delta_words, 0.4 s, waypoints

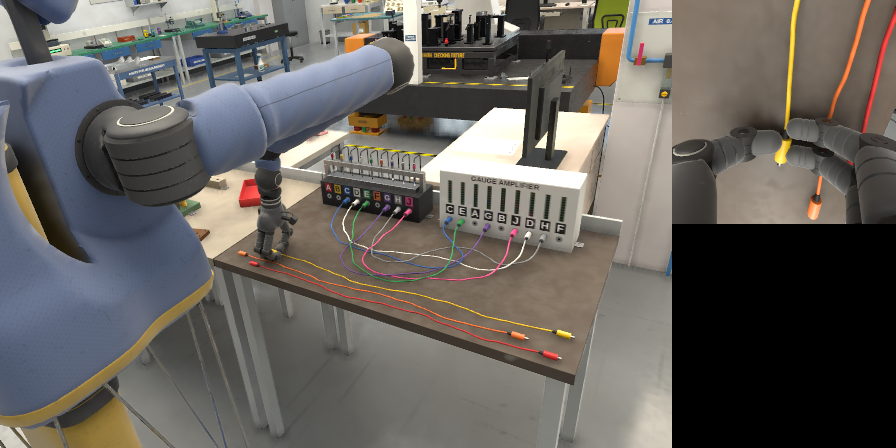R -265 777 1308, -7 100 4, -52 0 -85, 3, tips 0 -14 157, 15 12 158, -15 13 159. Base. Camera 779, -5 47 88, 99 10 0

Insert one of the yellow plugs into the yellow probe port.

R up 11 away 1 tipaway 1 cw 1 close 3t500521485i500482490m500480489 B500500500
